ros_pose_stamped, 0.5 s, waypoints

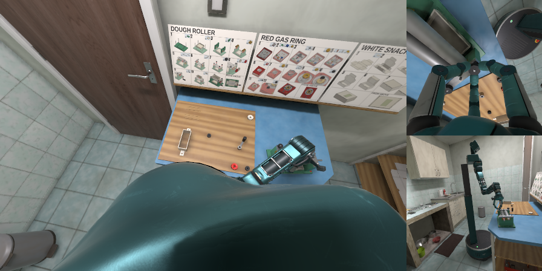R 169 -471 117, 0 0 -100, 5 100 0, 18, tips 0 -17 152, 16 9 151, -15 9 152. Base. Camera 91 -23 812, 45 -16 -88, -34 -94 0
pose: {position: {x: 0.1688, y: -0.4714, z: 0.1166}, orientation: {x: -0.024, y: -1.000, z: -0.001, w: 0.001}}
gripper: {position: 0.0183}
thumb: {thumb_x: 0.0000, thumb_y: -0.0170, thumb_z: 0.1520}
index: {index_x: 0.0155, index_y: 0.0090, index_z: 0.1515}
middle: {middle_x: -0.0151, middle_y: 0.0087, middle_z: 0.1521}
base: {forward: 0.0000, left: 0.0000, turn_left: 0.000}

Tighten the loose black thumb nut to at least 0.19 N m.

pose: {position: {x: 0.1690, y: -0.4707, z: 0.1171}, orientation: {x: -0.495, y: -0.869, z: -0.001, w: 0.002}}
gripper: {position: 0.0033}
thumb: {thumb_x: 0.0000, thumb_y: 0.0008, thumb_z: 0.1430}
index: {index_x: -0.0048, index_y: -0.0033, index_z: 0.1392}
middle: {middle_x: 0.0072, middle_y: -0.0044, middle_z: 0.1379}
base: {forward: 0.0001, left: 0.0000, turn_left: 0.000}
